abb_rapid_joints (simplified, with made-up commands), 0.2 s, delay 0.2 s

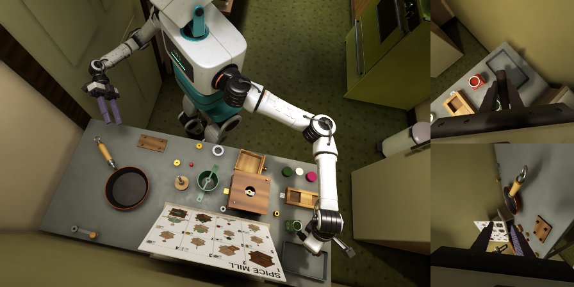R joints 20 34 -24 104 -78 56 59, 478 -37 986, 23 95 -21, -51 -7 -86, 50. L joints 94 122 -90 77 -108 78 56, 99 832 970, 0 35 -94, 99 16 6, 26. Torso joints 383. Base. Camera 408 559 1866, -25 -28 -93, -82 57 5
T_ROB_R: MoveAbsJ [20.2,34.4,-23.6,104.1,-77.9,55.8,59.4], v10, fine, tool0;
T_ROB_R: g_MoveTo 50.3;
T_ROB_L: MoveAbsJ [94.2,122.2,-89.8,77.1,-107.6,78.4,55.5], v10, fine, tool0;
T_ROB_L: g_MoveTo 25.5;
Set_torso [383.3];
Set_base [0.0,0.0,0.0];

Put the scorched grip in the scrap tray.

T_ROB_R: MoveAbsJ [20.0,34.3,-23.5,103.9,-77.8,55.8,58.9], v10, fine, tool0;
T_ROB_L: MoveAbsJ [97.3,105.7,-108.3,54.1,-108.6,67.3,65.9], v500, fine, tool0;
T_ROB_L: g_MoveTo 0.3;
Set_torso [385.2];
Set_base [-0.1,0.1,0.0];
